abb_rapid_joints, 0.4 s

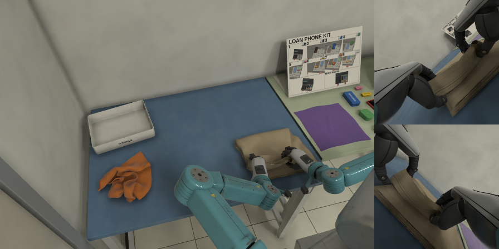R joints 88 38 -105 128 -1 -80 100, 531 -83 839, 47 10 -88, 87 13 48, 12, tips 16 39 121, 21 66 124, 4 66 124. L joints 106 26 -124 125 5 -81 118, 534 57 838, 47 -11 -88, -87 14 -48, 33, tips 15 -23 124, 21 -71 125, 3 -72 125. Torso joints 201. Base. Camera 19 415 1781, 66 -11 -75, -23 -97 -6
T_ROB_R: MoveAbsJ [88.3,37.6,-105.2,127.9,-1.4,-80.2,99.6], vmax, fine, tool0;
T_ROB_R: g_MoveTo 12.3;
T_ROB_R: Set_thumb [16.1,38.5,121.2];
T_ROB_R: Set_index [20.7,65.9,123.7];
T_ROB_R: Set_middle [4.1,65.7,123.7];
T_ROB_L: MoveAbsJ [106.3,25.6,-124.2,125.1,4.8,-80.5,118.5], vmax, fine, tool0;
T_ROB_L: g_MoveTo 33.0;
T_ROB_L: Set_thumb [15.3,-23.2,124.1];
T_ROB_L: Set_index [20.9,-70.5,125.0];
T_ROB_L: Set_middle [3.3,-71.8,124.6];
Set_torso [201.2];
Set_base [0.0,0.0,0.0];

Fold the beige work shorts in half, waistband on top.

T_ROB_R: MoveAbsJ [90.4,38.3,-102.4,129.2,8.6,-79.4,97.3], vmax, fine, tool0;
T_ROB_R: g_MoveTo 18.1;
T_ROB_R: Set_thumb [15.8,33.4,123.3];
T_ROB_R: Set_index [20.7,67.6,124.7];
T_ROB_R: Set_middle [4.1,65.6,124.3];
T_ROB_L: MoveAbsJ [109.3,26.6,-121.9,126.4,14.2,-76.9,116.1], vmax, fine, tool0;
T_ROB_L: g_MoveTo 32.6;
T_ROB_L: Set_thumb [14.7,-22.5,124.5];
T_ROB_L: Set_index [21.4,-70.7,124.6];
T_ROB_L: Set_middle [4.0,-70.8,125.2];
Set_base [0.1,0.0,0.0];
